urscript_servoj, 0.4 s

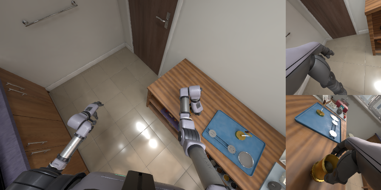R joints 27 2 55 -24 -110 134, 461 -383 95, 0 0 -100, -75 -66 0, 55, tips 14 10 125, 23 80 125, 5 80 125, -12 43 55, -28 40 51. L joints -35 33 121 13 -46 23, 315 383 117, 0 0 -100, -100 0 0, 96, tips 15 12 123, 26 -105 124, 5 -106 125, -16 -106 122, -40 -102 103. Torso joints 580. Base. Camera 215 9 887, 36 6 -93, 16 -99 0
servoj([0.4762, 0.0408, 0.9680, -0.4159, -1.9152, 2.3461]) # right
rq_move(109) # right
set_thumb([0.014, 0.010, 0.125]) # right
set_index([0.023, 0.080, 0.125]) # right
set_middle([0.005, 0.080, 0.125]) # right
set_ring([-0.012, 0.043, 0.055]) # right
set_little([-0.028, 0.040, 0.051]) # right
servoj([-0.6186, 0.5840, 2.1036, 0.2322, -0.8035, 0.4000]) # left
rq_move(0) # left
set_thumb([0.015, 0.012, 0.123]) # left
set_index([0.026, -0.105, 0.124]) # left
set_middle([0.005, -0.106, 0.125]) # left
set_ring([-0.016, -0.106, 0.122]) # left
set_little([-0.040, -0.102, 0.103]) # left
set_torso([0.580])
set_base([0.000, 0.000, 0.0000])

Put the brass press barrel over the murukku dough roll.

servoj([0.4363, 0.0355, 1.0291, -0.4620, -1.8869, 2.2363]) # right
rq_move(95) # right
set_thumb([0.014, 0.007, 0.124]) # right
set_index([0.024, 0.084, 0.125]) # right
set_middle([0.005, 0.084, 0.125]) # right
set_little([-0.027, 0.040, 0.051]) # right
servoj([-0.6199, 0.5840, 2.1042, 0.2316, -0.8032, 0.4004]) # left
